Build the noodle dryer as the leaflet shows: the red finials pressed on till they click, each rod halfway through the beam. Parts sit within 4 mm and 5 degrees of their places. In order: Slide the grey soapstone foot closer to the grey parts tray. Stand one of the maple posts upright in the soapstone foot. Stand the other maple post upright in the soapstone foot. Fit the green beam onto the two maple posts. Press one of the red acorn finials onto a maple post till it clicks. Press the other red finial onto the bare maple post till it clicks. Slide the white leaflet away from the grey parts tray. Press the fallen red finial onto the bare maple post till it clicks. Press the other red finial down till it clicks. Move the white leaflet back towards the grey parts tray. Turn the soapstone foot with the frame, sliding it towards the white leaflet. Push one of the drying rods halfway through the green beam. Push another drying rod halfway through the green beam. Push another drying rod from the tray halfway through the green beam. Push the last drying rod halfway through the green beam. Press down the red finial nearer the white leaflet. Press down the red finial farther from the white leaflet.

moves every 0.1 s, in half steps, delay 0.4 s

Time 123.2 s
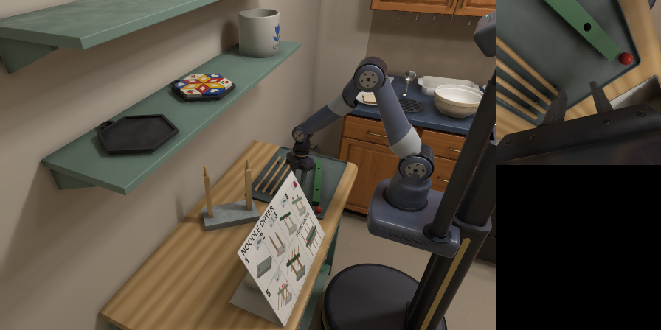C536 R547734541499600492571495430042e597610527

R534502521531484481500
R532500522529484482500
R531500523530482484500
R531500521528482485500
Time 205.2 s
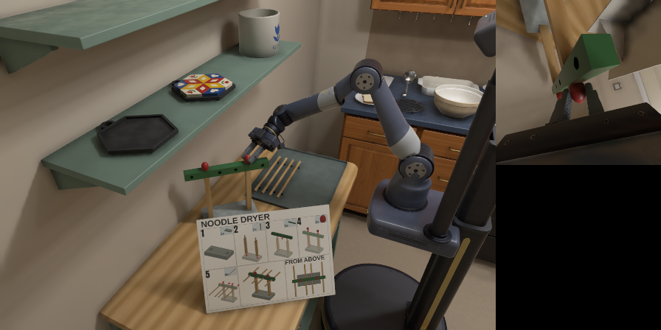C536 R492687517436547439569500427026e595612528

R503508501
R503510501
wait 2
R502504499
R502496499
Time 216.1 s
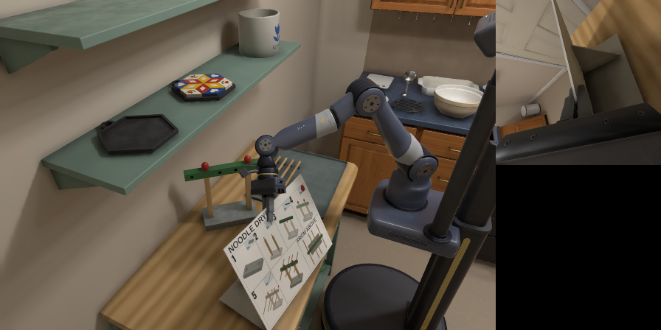C536 R510695444501571430429551550003e586616498

R503504501
R503508501
R504510502
R504508502
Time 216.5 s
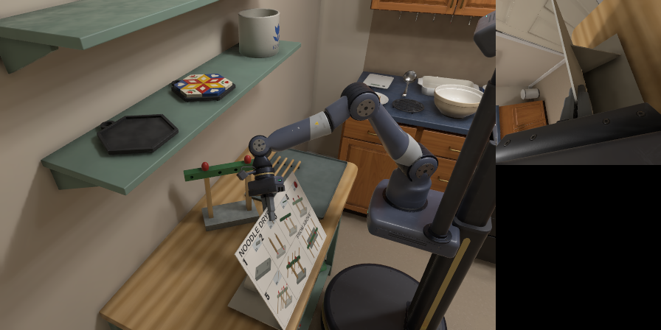C536 R511695444511571430423551539003e582620498

R503502501
R503498501
hold
hold
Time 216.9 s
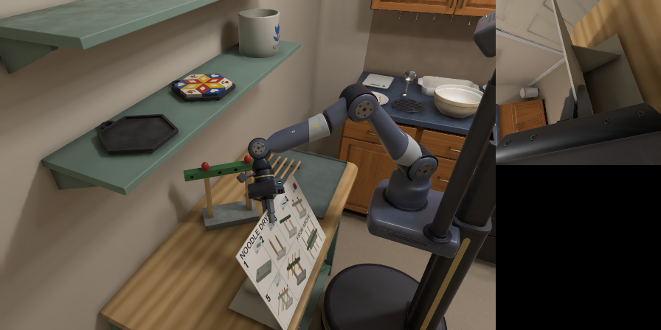C536 R511697444512571430423551539003e581621497

R504500502
R506502501500500500500
R504502500
R504502500499500503524
hold
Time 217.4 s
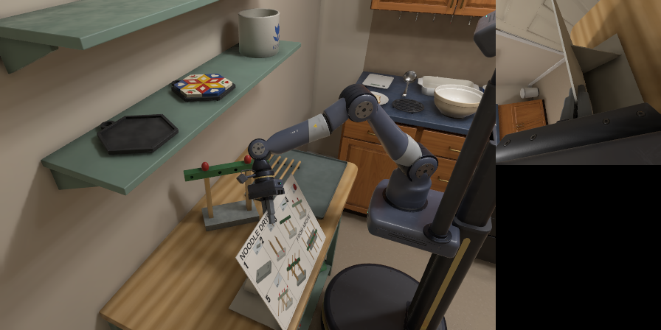C536 R511698444512571430423550539003e581621497

R504498502500500500500
hold
hold
hold
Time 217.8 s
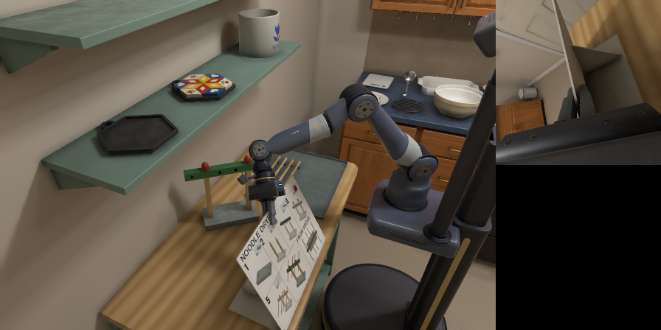C536 R512699444510571430422549539012e581621497

R501496502
R496486505
R489472509
R481456512
R479448515
R481452526501498502500
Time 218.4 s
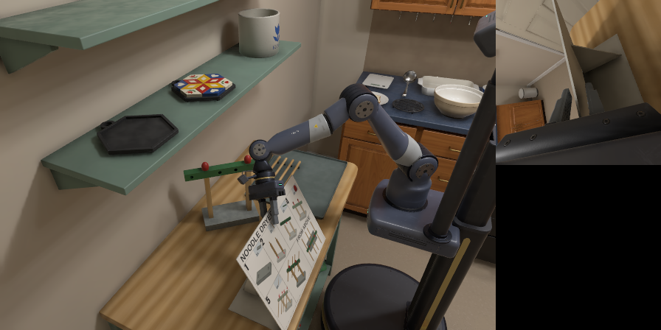C536 R511698444511571431422550539027e581621497

R488460538500498504500
R501474558500498507500
R516486575502498511500
R524496589501498513500
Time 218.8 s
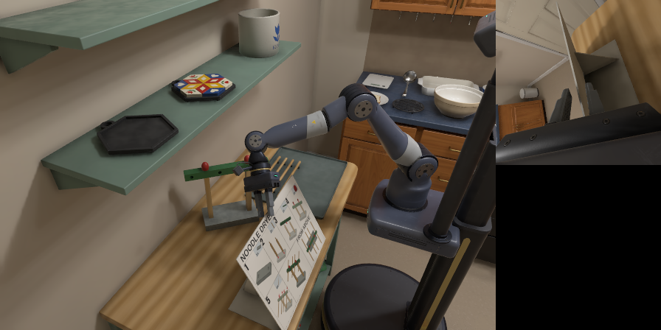C536 R507689447511571431422549539027e581621499

R530500594502498515500
R534500597502498515500
R537498595501498516480
R538498596501498516500
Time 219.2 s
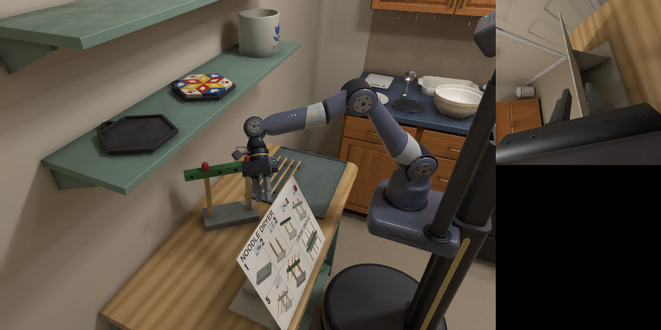C536 R507684459508572431419545538027e583618504

R540498595502500515500
R540502595502500515500
R540508595501502513500
R535516591501504513500
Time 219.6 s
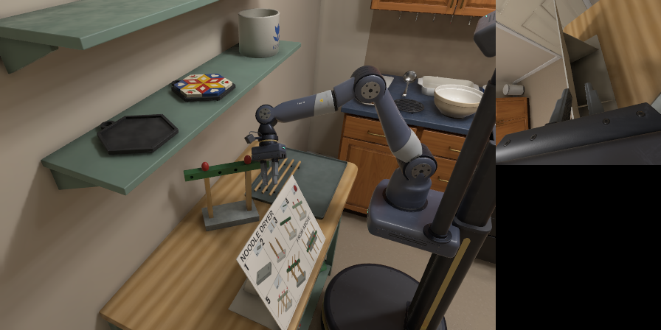C536 R513685480500573432414535537022e592611512

R529524590501504513500
R518536587498504513500
R507548585498504513500
R490556576498502513500
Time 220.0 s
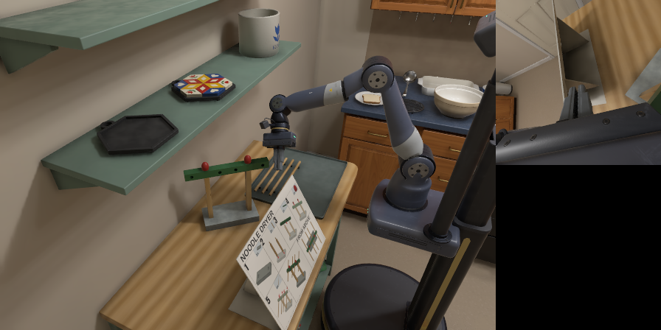C536 R521685501491573433411525538004e600607520

R475560567498500513500
R457564557498498513500
R446564545497498514500
R438568536496498512500
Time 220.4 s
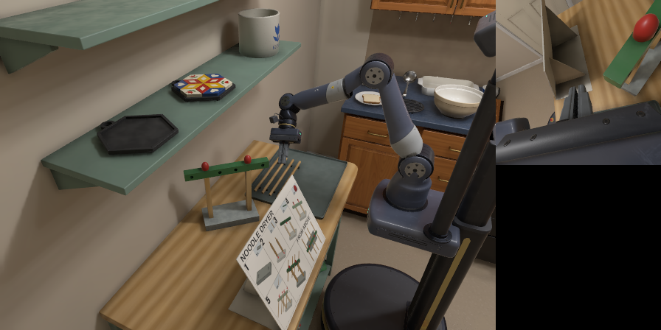C536 R525695522481571432410515541004e600610531

R434570531497498511500
R435572528499500510500
R439576526500502507500
R446574519500504507500
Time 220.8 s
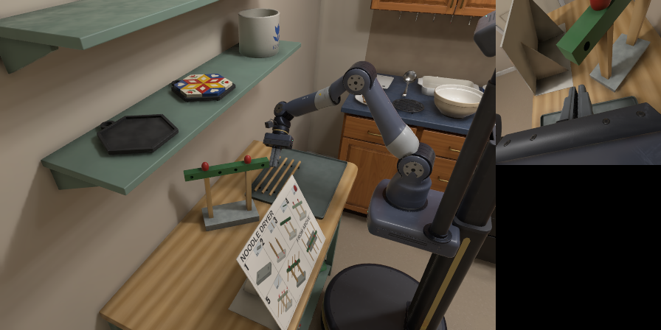C536 R515709534475567430408507539004e588623541

R456572513500506504500
R466564502
R472554489501504502500
R480538482
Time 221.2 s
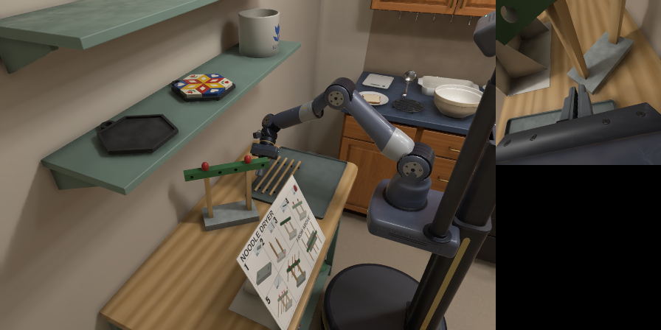C536 R502724539472565429408503538004e579637547

R490524483
R496512490
R500502496
hold
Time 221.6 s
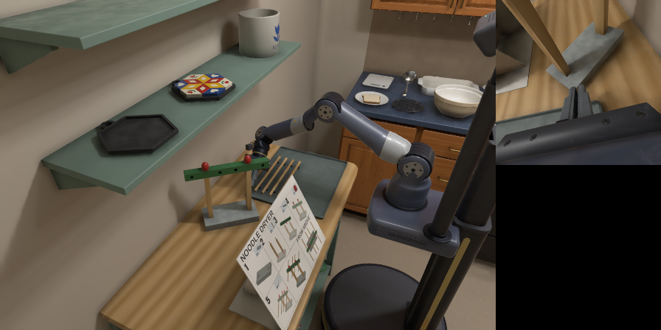C536 R493739540469564430409501541004e571652548

hold
hold
R503508498510500496500
R503520498519500493500
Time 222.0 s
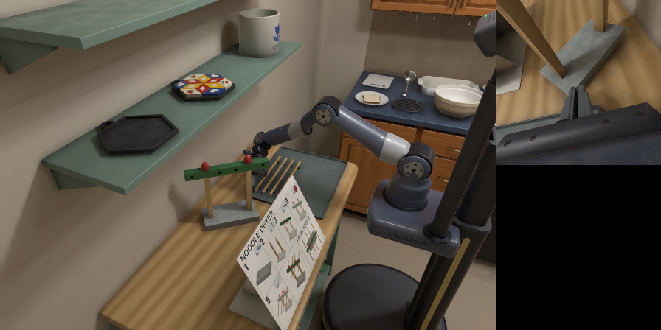C536 R492742538468564430409500541004e570653547

R503528498523500491500
R504532500524500490500
R505534497516500492500
R504530495507500496500
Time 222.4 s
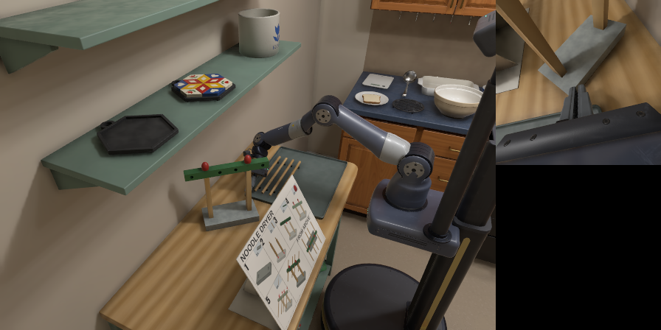C536 R492743537470568433409500542004e570652547

R506520491
R510508482
R514502473498498501500
R519502462497496502500
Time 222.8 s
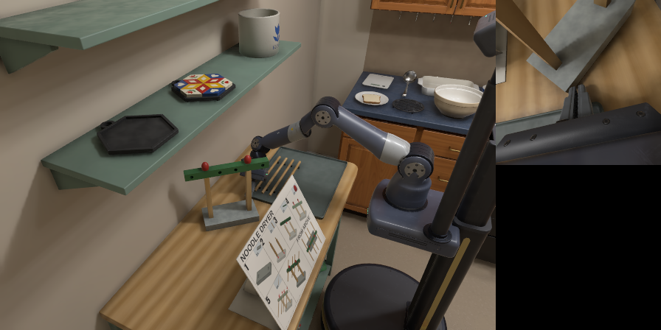C536 R492751537474578443409500541004e569652543

R519502458495494503500
R519502458494494501500
R515500460496496500500
R516500457496496500500
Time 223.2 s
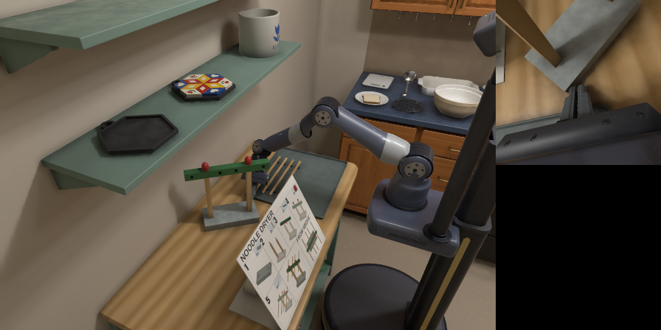C536 R494752533474578443409499541003e568651541

R513500457494496501500
R511500456494494501500
R509500457
R509500457497496502500
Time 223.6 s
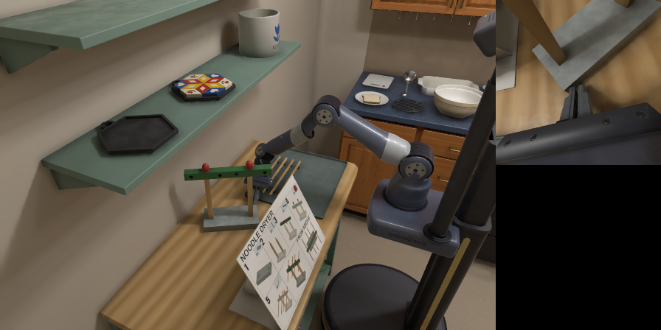C536 R498753525475576440408499538003e568648538

R507500458494496501500
R505500459494496501500
R503498463495496503500
R503498470
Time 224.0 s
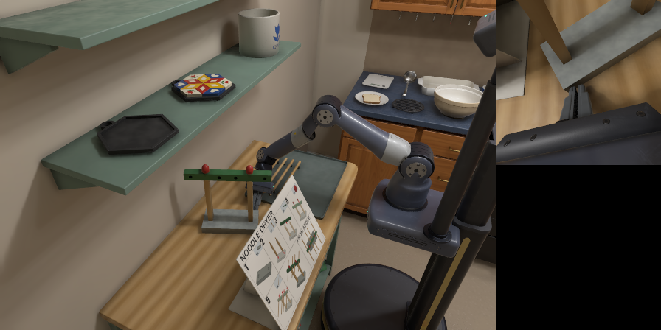C536 R499753517476574437407500536003e568647536

R501498483497498499500
hold
hold
hold
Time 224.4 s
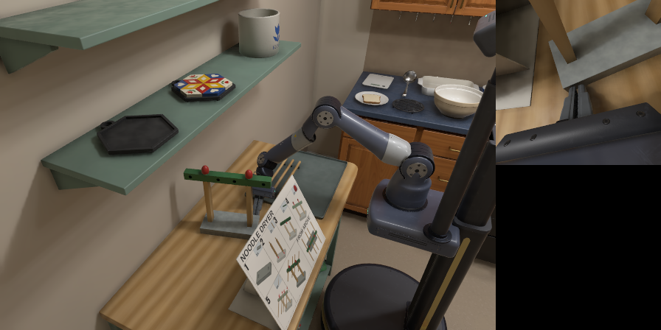C536 R500753510476571434406499533004e567647533

R502498485498500501500
R500498474497498502500
R499498463497496502500
R497498460495496503500
R495498458494496501500
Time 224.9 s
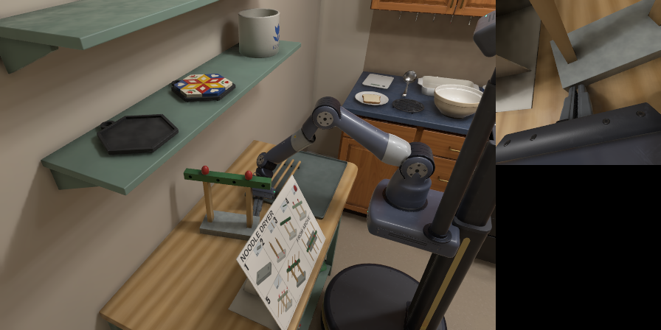C536 R500753509477571433405500532004e566647532

R495498458494496501500
R493498458495496503500
R493498458497496502500
R491498459496496500500
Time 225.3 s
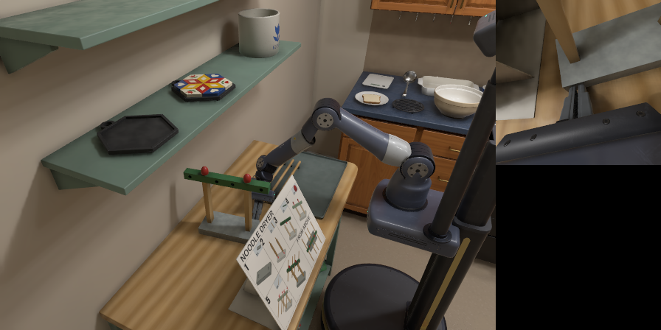C536 R499753503478569431405500530004e565647529

R489498460494496501500
R489498467
R493498474497498502500
R497498483
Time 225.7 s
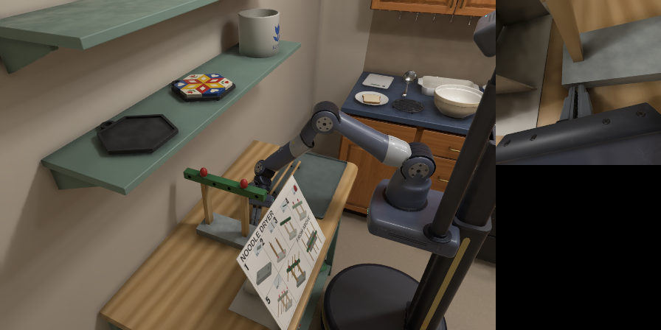C536 R498753495479567429404500528004e564649525

hold
hold
R511494514498500501519
R522490536498502501500
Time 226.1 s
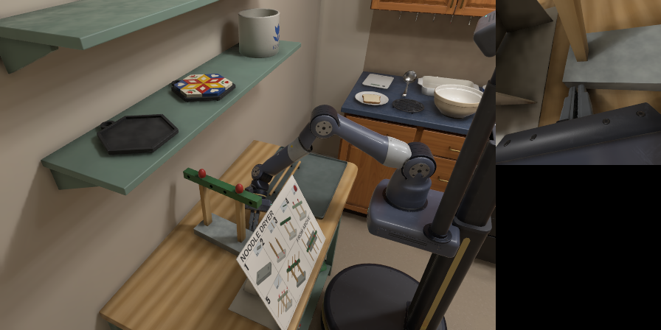C536 R496753488480565426403500526004e562651522

R535486561498504501500
R541482574498504501500
R543480582497504499500
R545480585497504499500
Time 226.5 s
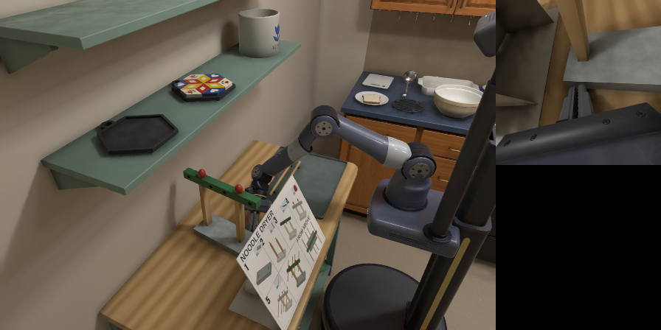C536 R496752489480565426403499525009e563650523

R547482584498506501500
R550482585498506501500
R547482584498504501500
R545482585498504501500
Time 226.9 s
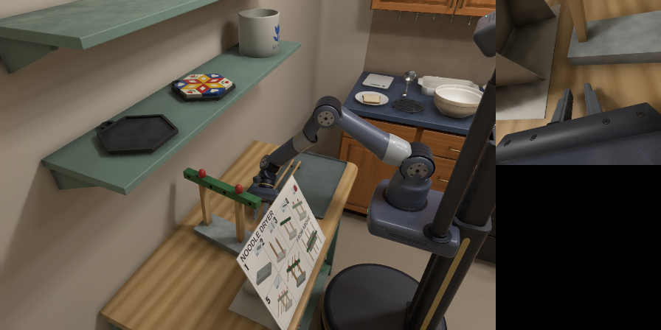C536 R504749504478563426404500529022e567645532

R548480586498504501500
R547482584497504499500
R547482584498504501500
R547482584500504500500
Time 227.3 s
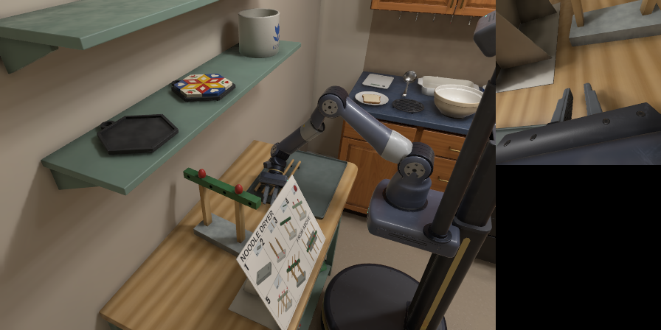C536 R515745525474562426406499533022e577640547

R547480584500506500500
R544482583498506501500
R545482585498504501500
R546482582497504499500
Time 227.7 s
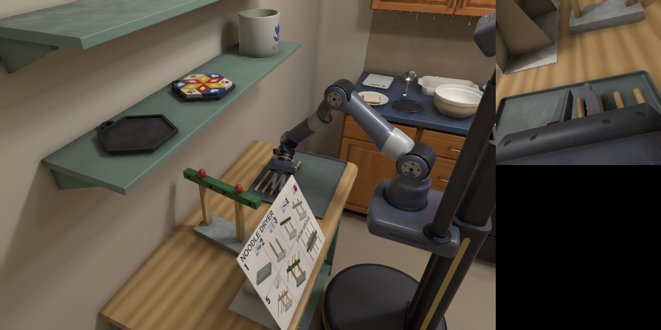C536 R526741544471561426407499537022e585639557

R546482582497504499500
R542484575498504501500
R536486562498504501500
R527490544
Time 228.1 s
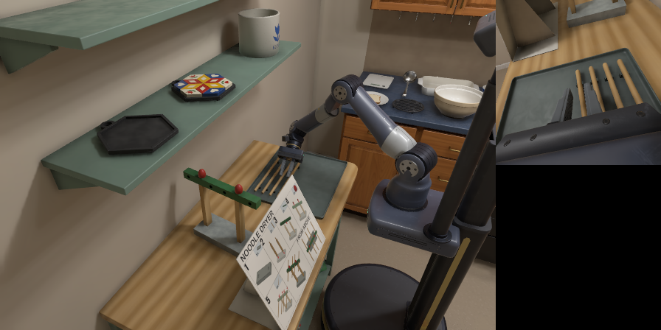C536 R534738561468560427408499540022e592639564

R515494524500502500500
hold
hold
hold
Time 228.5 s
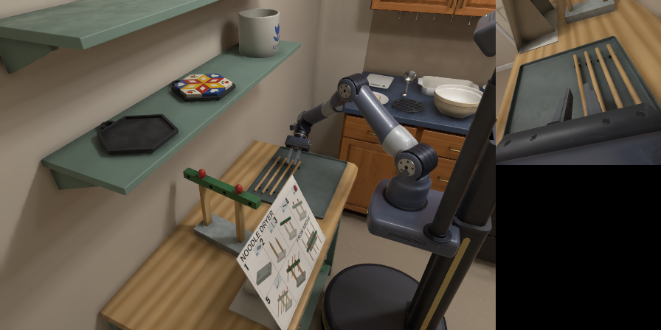C536 R543734578465559427410500543022e599641572

hold
hold
R499500498
hold
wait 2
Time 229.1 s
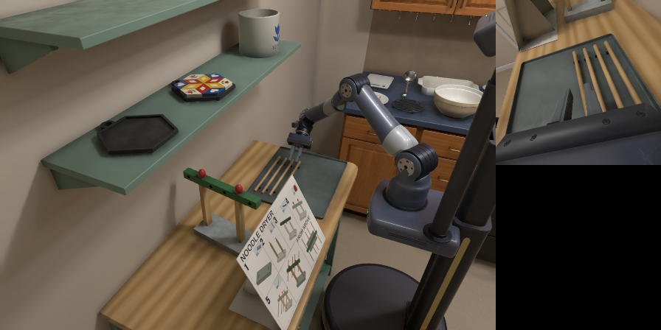C536 R545734581464559427410500544022e601641573

R503516498
R503534498
R502548499
R501552497
R501552494
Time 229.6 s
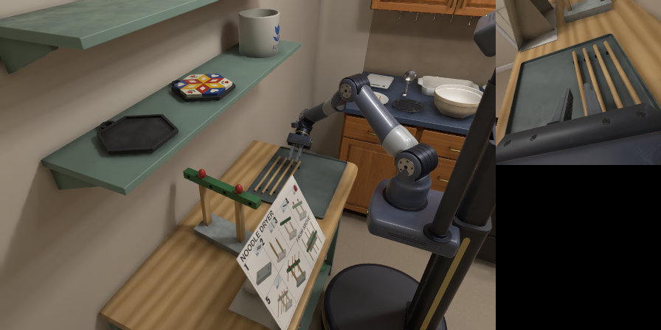C536 R544734581464559427410500544022e600642574

R502544496
R501534497
R501522497
R501512497
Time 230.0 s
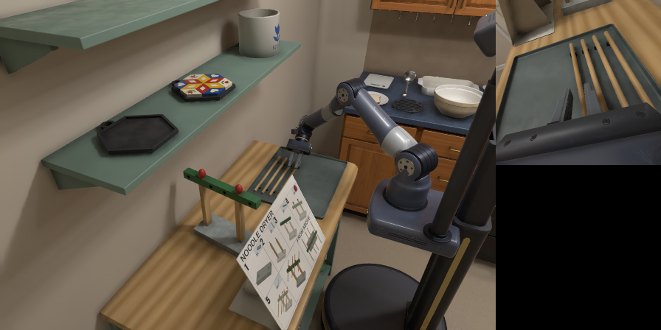C536 R544744580465559427410500544022e599648576

hold
hold
R502498499502500499478
hold
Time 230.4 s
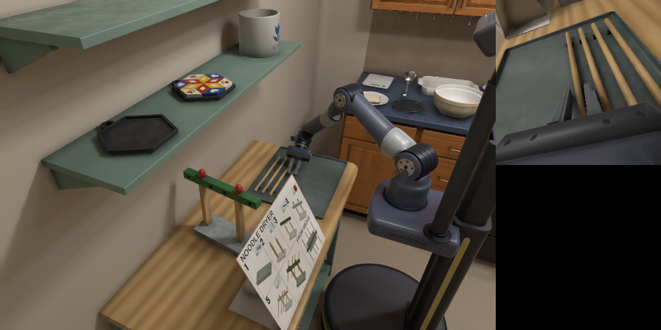C536 R544752580464559427410500544022e597654578

hold
hold
hold
hold
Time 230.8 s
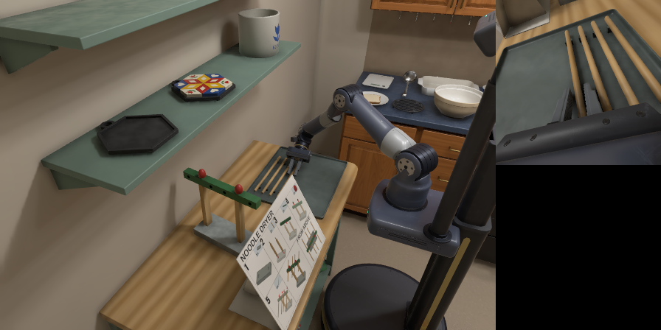C536 R544753580465559427410500544022e597654578

R502494499
R502480499
R502464499
R502456499
R502456499
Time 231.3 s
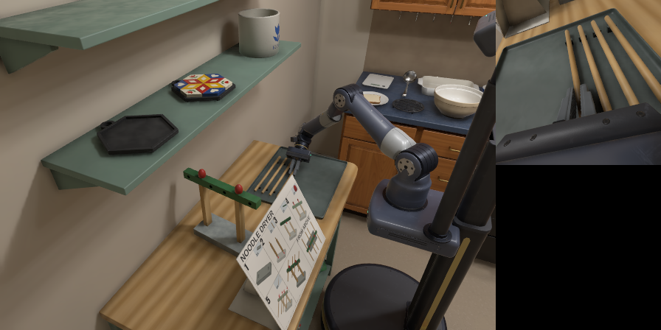C536 R544753580465559428410500544010e597653577

R501472497
R501490497498500501500
hold
hold
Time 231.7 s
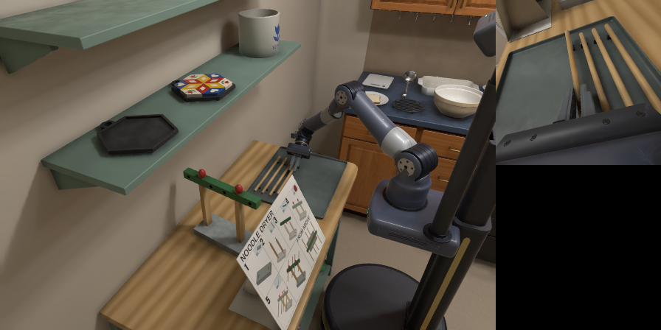C536 R544745580465559428410500544010e598647575

R484486493502500503500
R463472485504502507500
R444458478505504509500
R434448473506504510500
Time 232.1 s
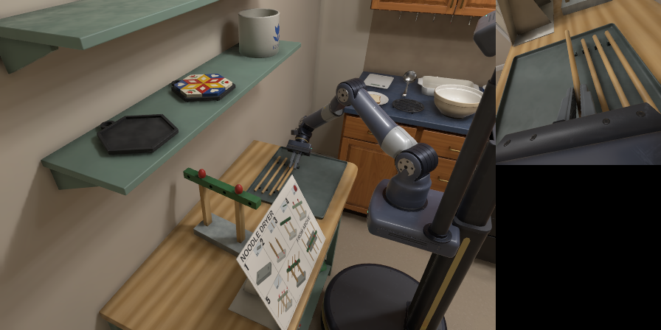C536 R544743580465559427410500544010e599647575

R426442471507504512500
R423442470506506513500
R423442470506506513500
R424440472507504512500
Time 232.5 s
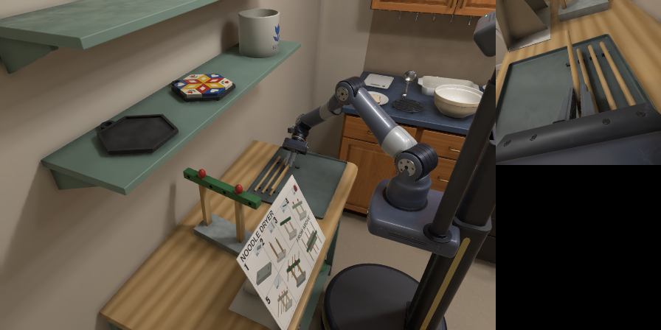C536 R537738577461559429411495545010e596643572

R423438470507504512500
R423440470506506513500
R421440471506506513500
R421440471506504513500
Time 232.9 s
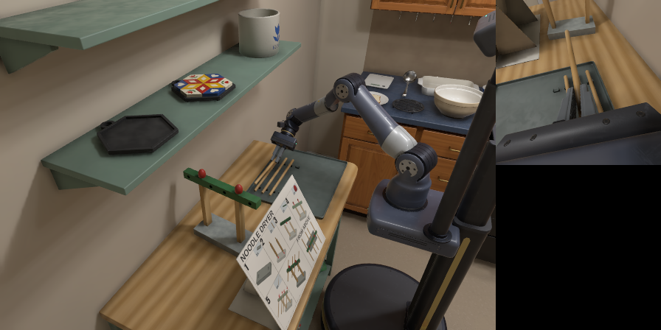C536 R518724570453559434414484548010e591635561

R423440470508504514500
R425440469508506514500
R426442471506506513500
R428448471505504511500
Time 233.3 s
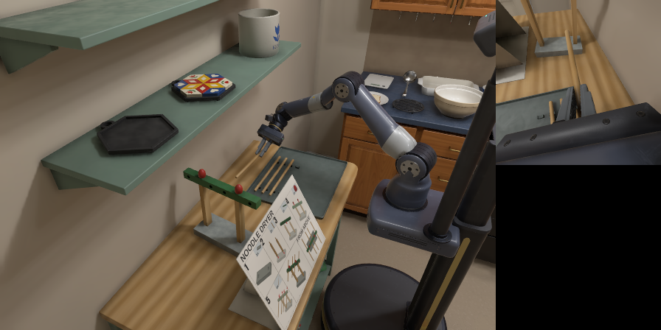C536 R502712564446557438417475550010e589633555

R437462470505504509500
R450474468504504507500
R464488473501502506500
R480500479
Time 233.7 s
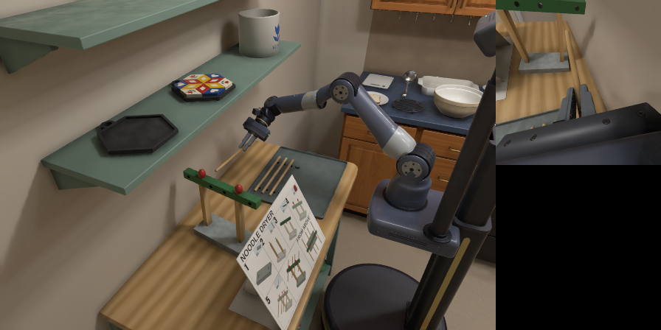C536 R483698557438555444422464551010e583632547

R493502488
R500500496
hold
R503500501
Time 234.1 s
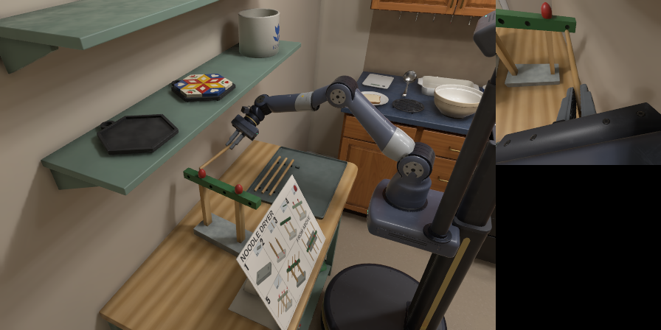C536 R472694550435553446424459551010e580633544

hold
hold
hold
hold
hold
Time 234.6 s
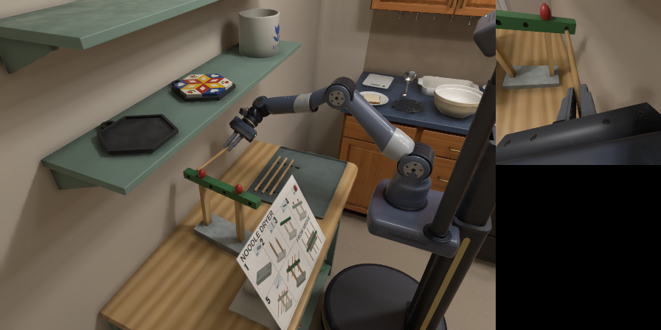C536 R471695549435553446424459551010e580633543

R506498501
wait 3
R494498494
R488500491
R488502488
R492498486
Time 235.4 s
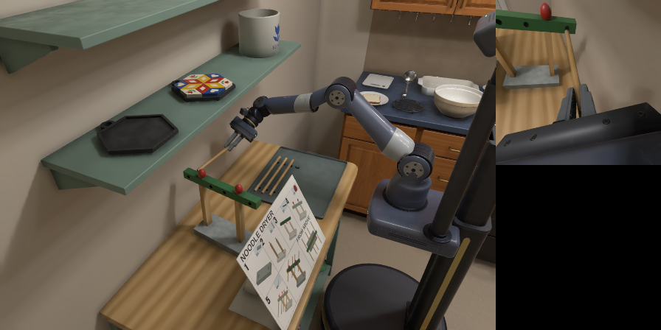C536 R472695550435553446424459551010e580633544

R493496485
R492496486
R492498486
R492500484
